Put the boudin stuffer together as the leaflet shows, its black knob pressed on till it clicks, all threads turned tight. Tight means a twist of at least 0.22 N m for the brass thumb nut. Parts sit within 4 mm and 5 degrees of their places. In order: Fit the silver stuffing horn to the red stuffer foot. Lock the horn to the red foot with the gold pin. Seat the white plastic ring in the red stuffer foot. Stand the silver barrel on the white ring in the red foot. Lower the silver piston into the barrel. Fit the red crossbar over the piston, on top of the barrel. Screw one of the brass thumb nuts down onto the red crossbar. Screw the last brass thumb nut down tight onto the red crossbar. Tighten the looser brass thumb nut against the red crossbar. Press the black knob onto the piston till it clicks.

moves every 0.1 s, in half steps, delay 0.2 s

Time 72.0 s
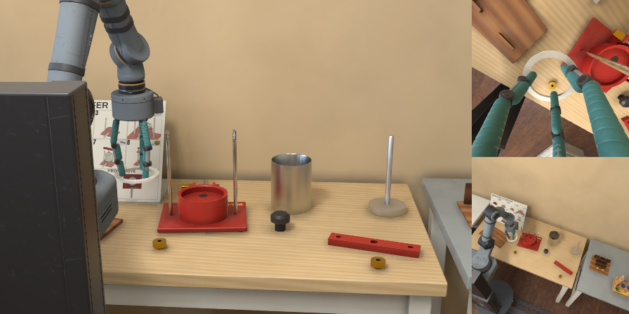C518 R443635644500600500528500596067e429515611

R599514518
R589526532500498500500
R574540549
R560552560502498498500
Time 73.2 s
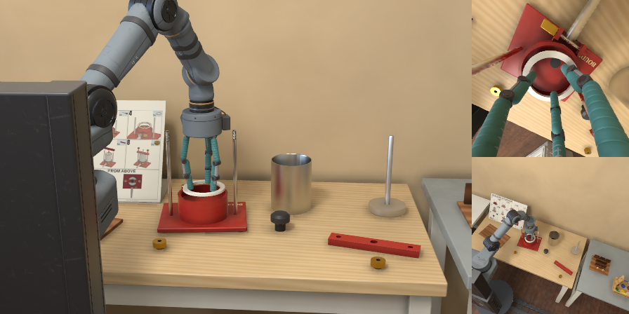C518 R478653666500600499525501597067e455537632

hold
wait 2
R498502500
R498504500
R496508501
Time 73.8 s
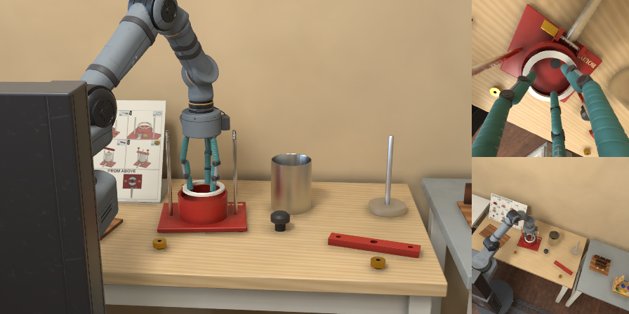C518 R478653666500600500525500597067e455537632

R496510501502500500500
R498510498
R500508498
R500510500
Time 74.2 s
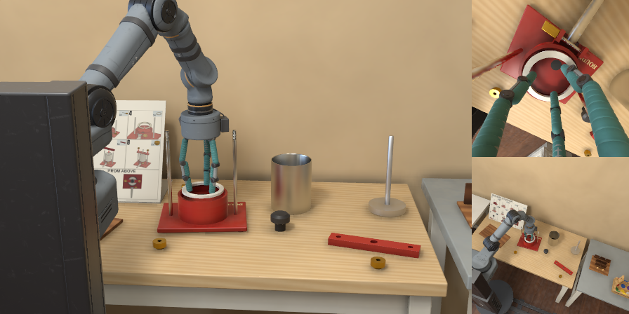C518 R477655666500600501525499597067e455538632

R500510502
R500510502
R500510500
R500510498
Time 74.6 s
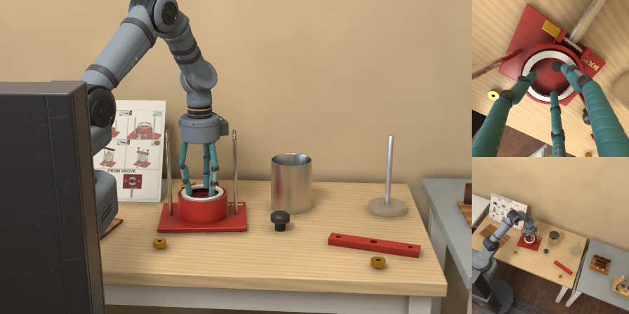C518 R477657666500600501525499597067e455539633

R500510500
R500510500
R500508500
R500504500
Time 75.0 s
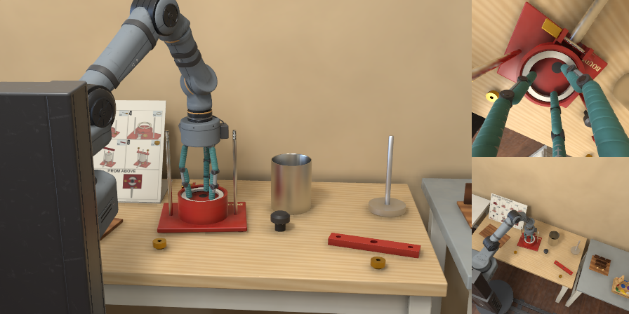C518 R477659666500600501525499597067e456541634

R500502500
hold
hold
hold
R500500500500500500490
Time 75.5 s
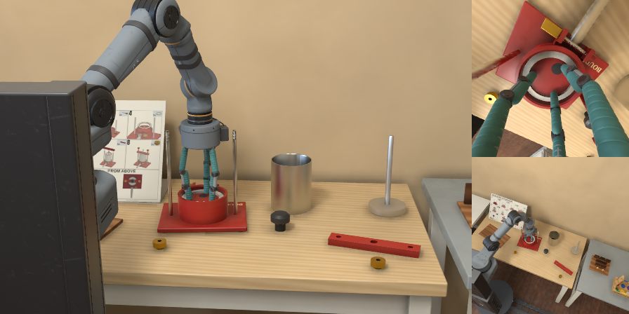C518 R477660666500600501525499597067e456541634

R500500500500500500490
R500500500500500500490
R500500500500500500478
hold
hold
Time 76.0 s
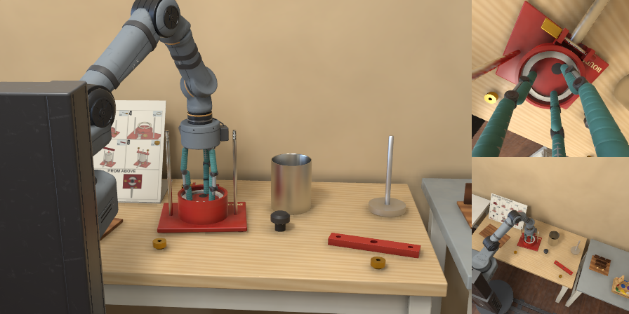C518 R477660666500600501525499597055e456541634

hold
hold
hold
hold
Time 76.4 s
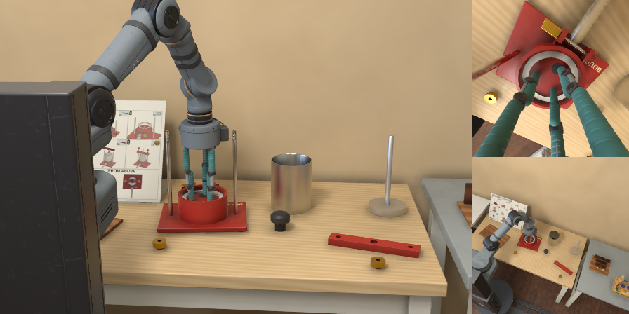C518 R477660666500600501525499597042e456541634

R500496500
R500490500
R499480504500504500500
R496470513502510500500
R492460532509522496500
R487454549515536495500
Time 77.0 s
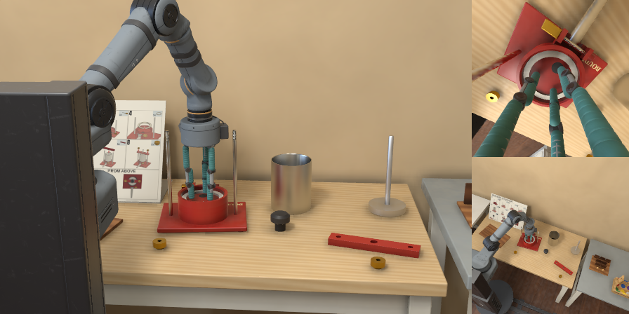C518 R477657667500600501527499596042e455539633

R488448565526548495500
R494444574533554494500
R509440572536556495500
R526438564535556500500
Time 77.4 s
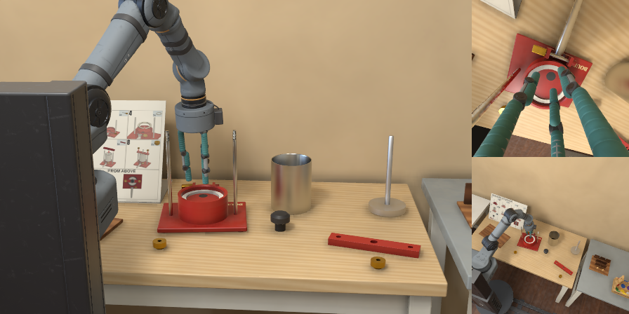C518 R474647678506599515553484583042e446533630

R554442549531558504500
R575448533526560509500
R592456513521562514500
R599464498517562517500
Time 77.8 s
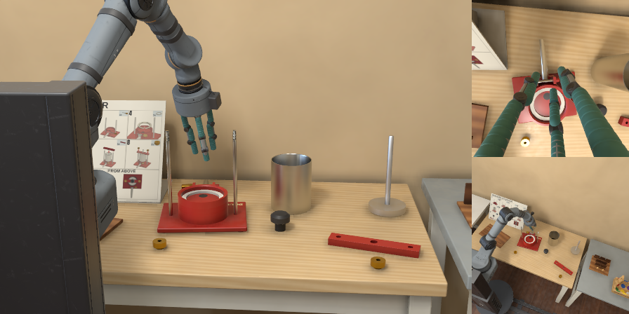C518 R482634691516593533582469548042e445530627

R605472486516562521500
R604476481515560526500
R602480479515556528500
R592482481515550528500
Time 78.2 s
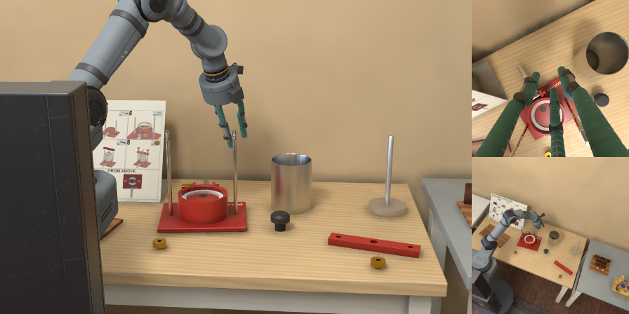C518 R503627690519591537598480501042e457533624

R571484487512540520500
R545488492507526513500
R520496496503512506500
hold
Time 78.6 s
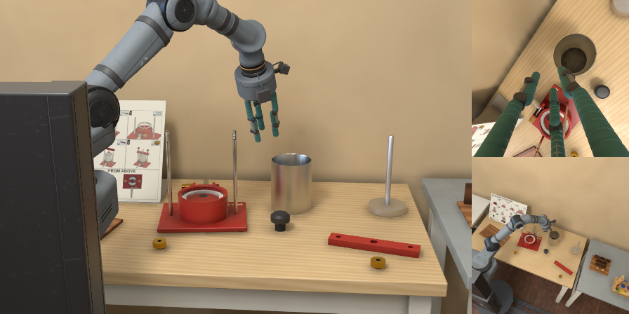C518 R521623686515591539594499467042e469537621

hold
hold
R501508506
R502522510
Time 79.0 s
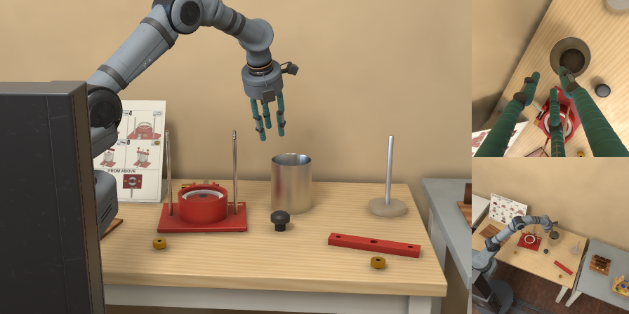C518 R523623686515591539593500464042e469537621

R503540516
R502552522
R502560522
R502560520502500498500
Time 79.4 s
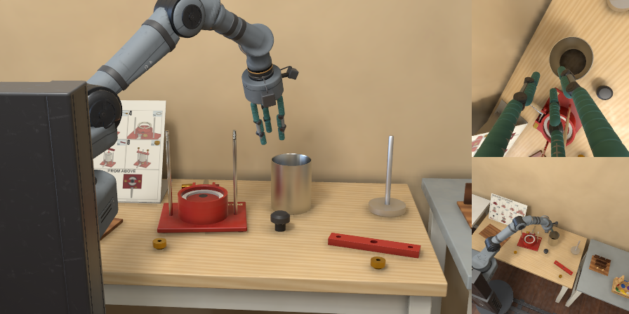C518 R523631689515591539593500464042e471542624

R502558512
R501552506
R502544502
R502536500
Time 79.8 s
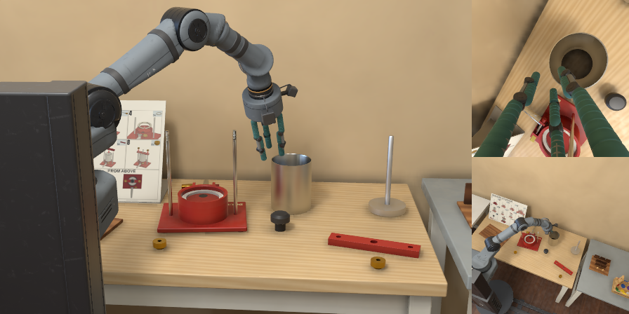C518 R523642692515591539593500464042e473550627

R500524500
R498514500
R500506500
hold
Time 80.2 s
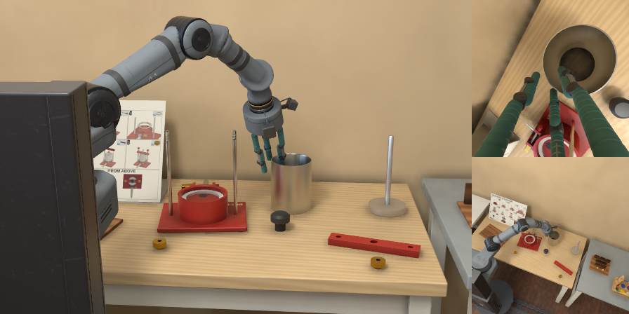C518 R524649692515591540593500464042e474553628

hold
hold
R500500500500500500460
R500500500500500500460
R500500500500500500460
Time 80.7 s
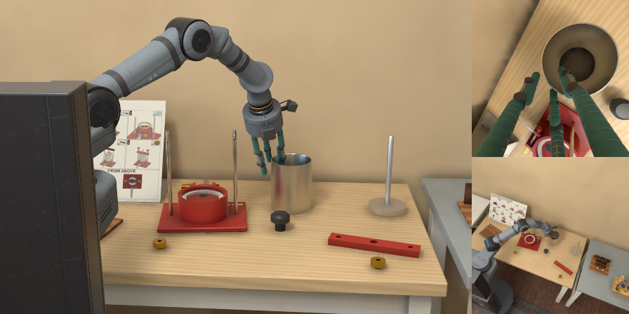C518 R524649692516590540593500464042e474553628

R500500500500500500463
hold
hold
hold
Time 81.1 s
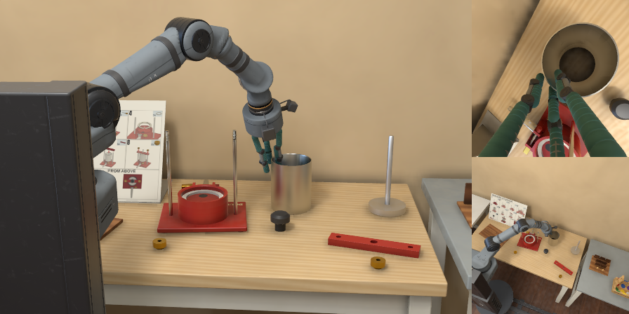C518 R524649692516590540593500464016e474553628

hold
hold
R500498502500500500500
hold
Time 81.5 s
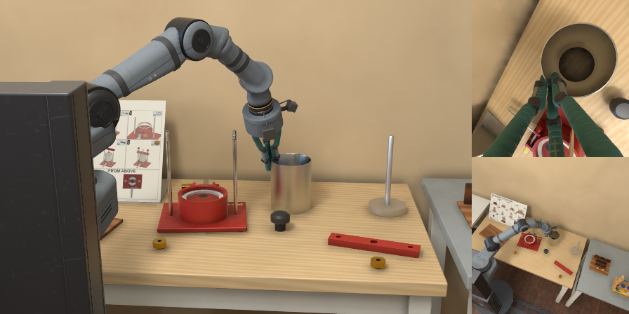C518 R524649692516591539593499464009e474553628

hold
R500498500
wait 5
R500496500
hold
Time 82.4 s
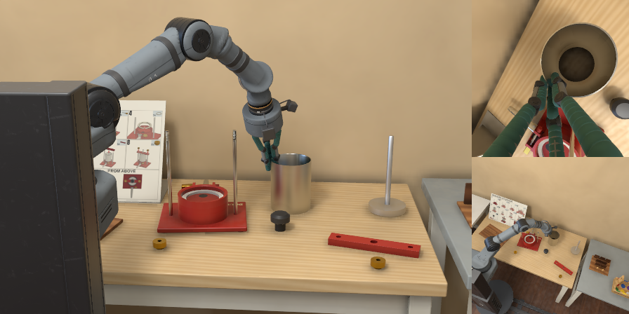C518 R524649692515591539593500464009e474553628

hold
R500492500
R498486500
R496468499500498498500
R489450498499496496500
R475428497499490494500
R458416496497486494500
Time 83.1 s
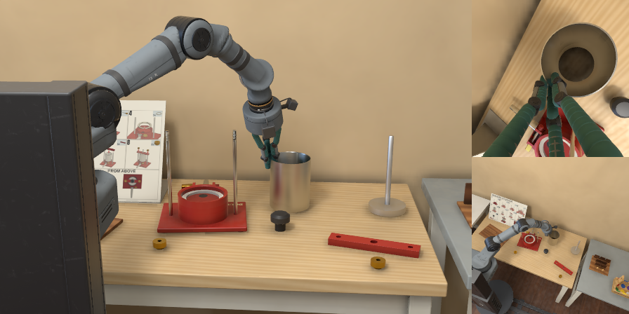C518 R523645692515591539594500465009e473549627

R444410496497484494500
R432414496497484496500
R426416496495482497500
R424418496495482497500
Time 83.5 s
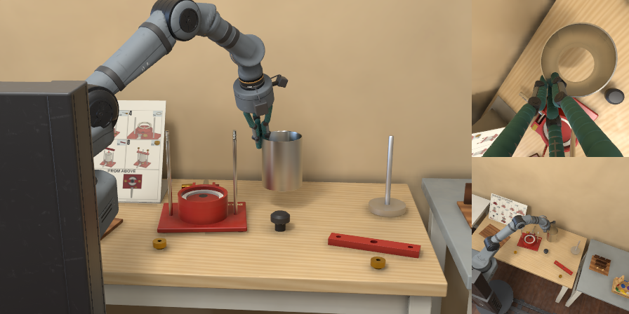C518 R513628692513591540597498474009e463536624

R422420496498482498500
R420420495498482500500
R420422495498480500500
R420424495498480500500
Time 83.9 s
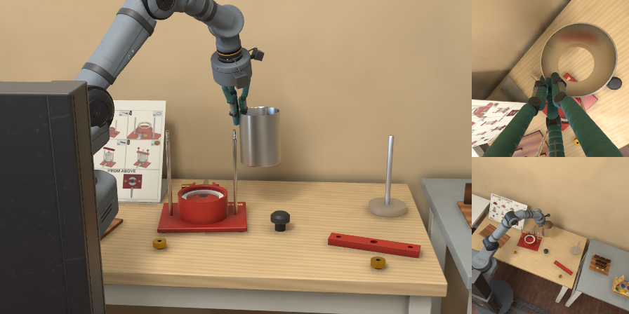C518 R497612691508592539599497487009e452526619

R417424491498480502500
R416424487498480502500
R419426481498480502500
R422430472499480504500
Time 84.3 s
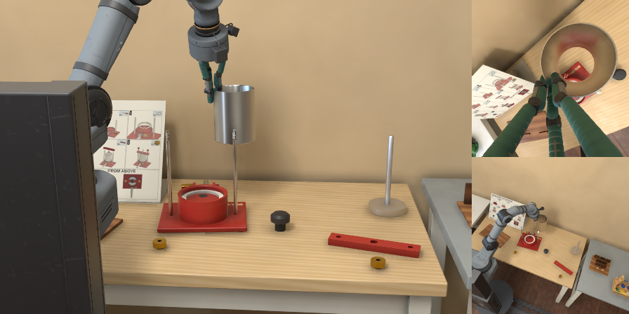C518 R478594689500592538600499503009e442519614

R430438454501480504500
R443452435500482502500
R466474417500482502500
R489498408500482502500
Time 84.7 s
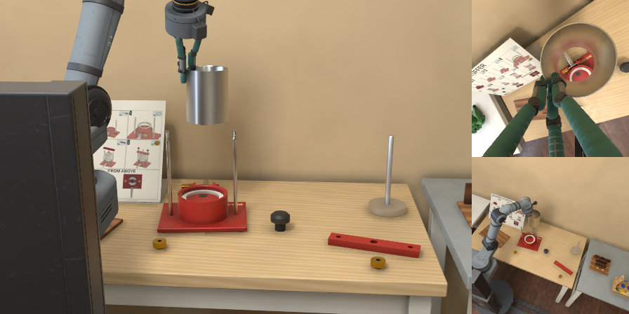C518 R464583681493592538599502515009e434513604

R510528415500482502500
R520554431500482502500
R514576457500480502500
R508590478500482500500
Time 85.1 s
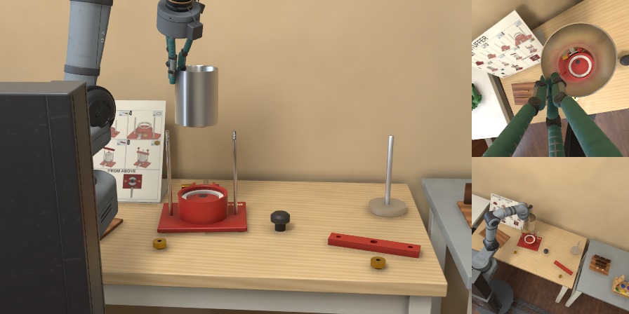C518 R463585664486591538596504528009e433511594

R502600489502484498500
R501602494501484496500
R499598496501484494500
R500590498503486493500
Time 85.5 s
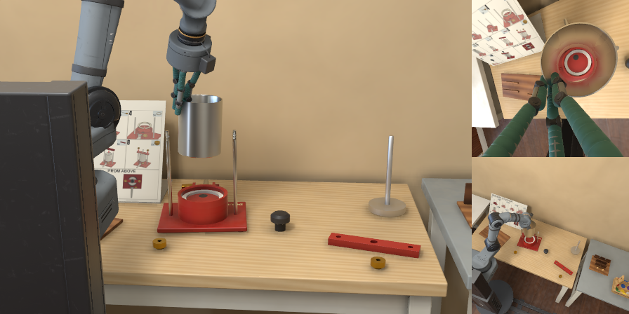C518 R464606660479591537591504541009e441513599

R500568498503490495500
R500542498501494496500
R500518498501496496500
hold
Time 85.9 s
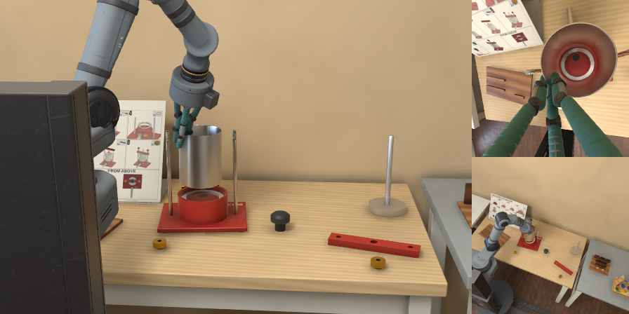C518 R464624659478591536587502549009e448517605

hold
hold
hold
R502498500
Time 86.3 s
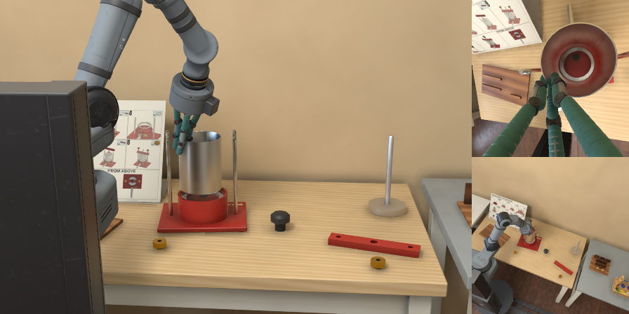C518 R464625659478591536586501551009e449517605

hold
R502502498
R504506497504500497500
R502508498
R502506498501500496500
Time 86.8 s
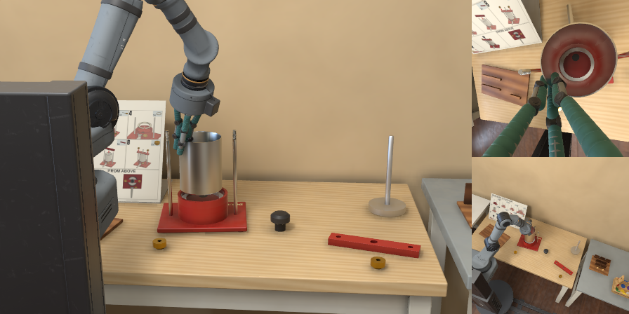C518 R464626659478591536586501551009e449517606

R502506498
R502506500
R502508500
R502508498504500497500
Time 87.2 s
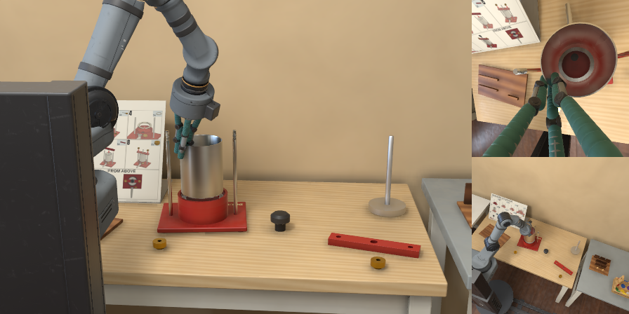C518 R465629659479591536586500551009e450518607

R500506498
R500506498
R500506500
R500506500
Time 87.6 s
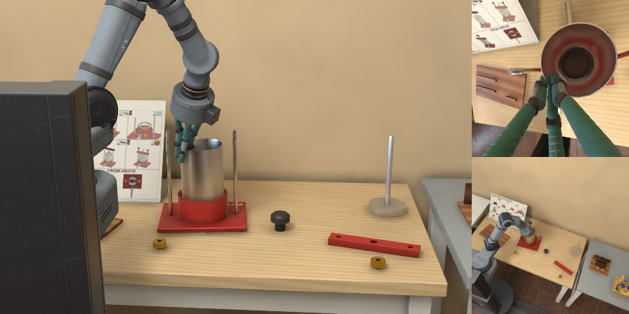C518 R465631659479591537586499550009e451519607

R500504500
R500502498
hold
hold
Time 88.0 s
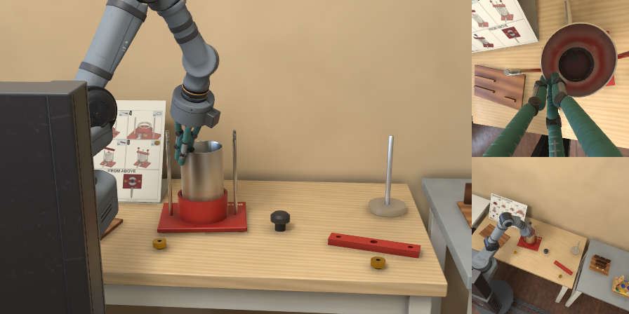C518 R465633659480590537586499551009e452520608

R500498500500500500500
hold
hold
hold
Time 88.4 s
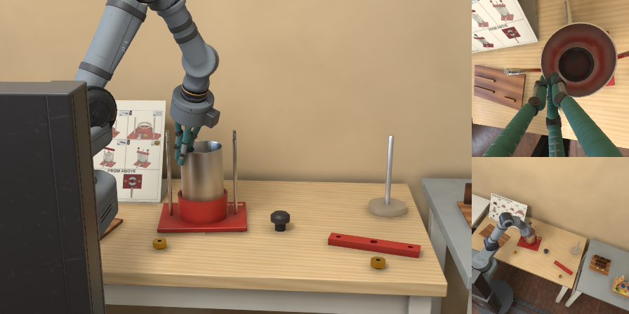C518 R465633659479591537586499551009e452520608

R500496498500500500500
hold
hold
hold
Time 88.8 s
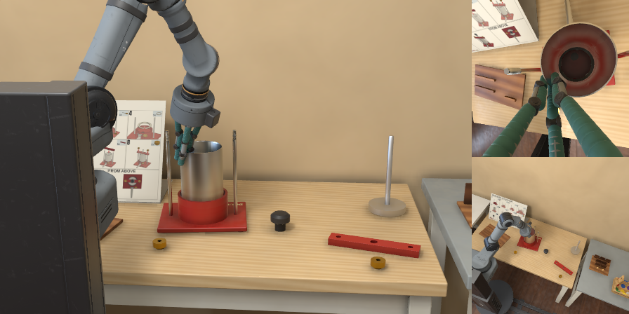C518 R465633659479591537586500551009e452520608

R500496500502500500525
R500500502
hold
hold
hold
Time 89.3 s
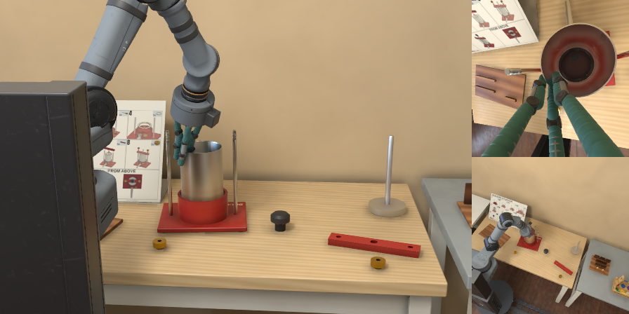C518 R465633659479590537586499551021e452520608

hold
R500500498
hold
hold
